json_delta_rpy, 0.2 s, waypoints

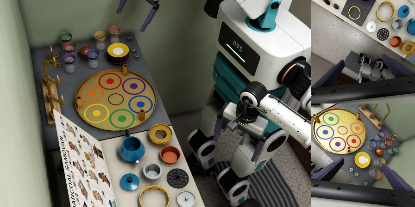R 271 -529 232, 49 -1 -87, 34 -92 20, 128. L 299 240 258, 0 0 -100, 43 -90 0, 128. Base. Camera 957 722 1352, -36 -53 -76, -86 51 5

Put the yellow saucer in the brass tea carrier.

{"right": {"position": {"x": 13.0, "y": -18.1, "z": -40.7}, "rotation": {"roll": 5.1, "pitch": 6.9, "yaw": -14.8}}, "left": {"position": {"x": 0.4, "y": -0.1, "z": 0.2}}}
